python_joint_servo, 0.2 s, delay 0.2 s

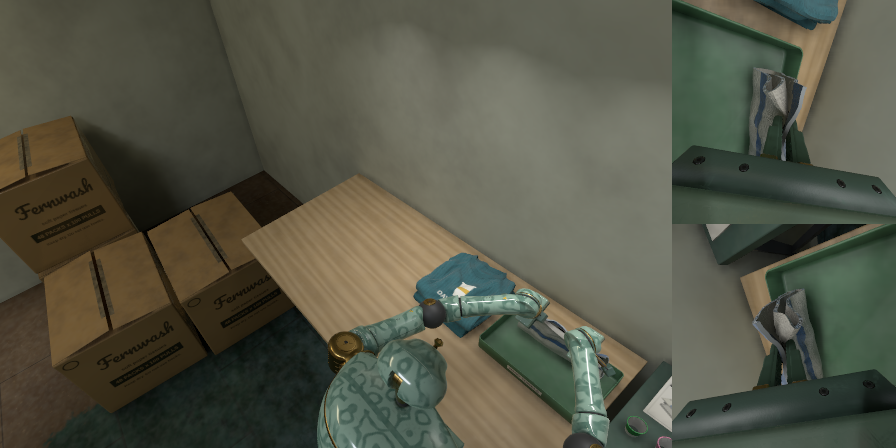R joints 86 19 -65 63 74 -90 -24, 733 -156 145, 54 0 -84, -84 0 -54, 8. L joints 90 -3 -69 43 70 -87 -20, 733 23 144, 53 1 -85, 85 -1 53, 7. Torso joints 266. Base. Camera -177 -338 1428, 36 65 -67, 80 -58 -14
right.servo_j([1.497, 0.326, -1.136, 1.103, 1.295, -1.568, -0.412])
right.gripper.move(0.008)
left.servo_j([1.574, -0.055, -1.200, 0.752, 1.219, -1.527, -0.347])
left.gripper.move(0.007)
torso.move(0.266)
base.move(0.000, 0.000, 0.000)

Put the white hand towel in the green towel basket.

right.servo_j([1.444, 0.353, -1.146, 1.164, 1.335, -1.617, -0.365])
right.gripper.move(0.006)
left.servo_j([1.509, -0.021, -1.198, 0.845, 1.252, -1.600, -0.282])
left.gripper.move(0.005)
